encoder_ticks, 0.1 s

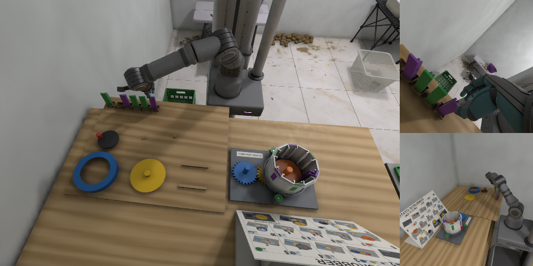R joints 12 35 -53 85 -6 91 116, 242 -353 965, 0 0 -100, -100 -1 0, 20, tips 13 23 105, 20 56 105, 5 56 105. Torso joints 479. Base. Camera 830 -87 1621, -53 -4 -85, -8 100 0
2181,2443,1441,3010,1980,3079,3373,20,13,23,105,20,56,105,5,56,105,479,0,0,2048

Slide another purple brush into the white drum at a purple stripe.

2178,2448,1448,3048,1987,3033,3381,20,13,23,105,20,56,105,5,56,105,479,0,0,2048
